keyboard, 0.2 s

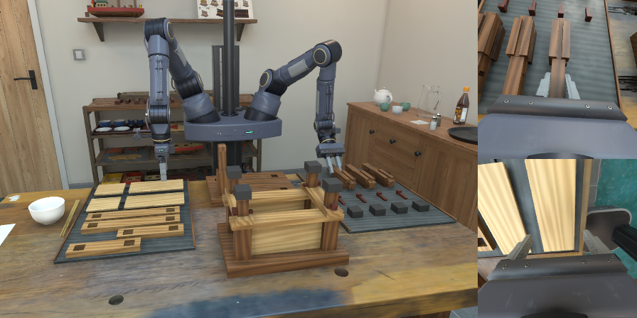R -285 485 1213, 0 100 0, -18 0 98, 103. L 402 523 1324, 12 71 -70, -98 0 -17, 26. Base. Camera 562, 0 34 94, 100 0 0

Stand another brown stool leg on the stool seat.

L> a4 r27 s1 i1 q1 j1 x26
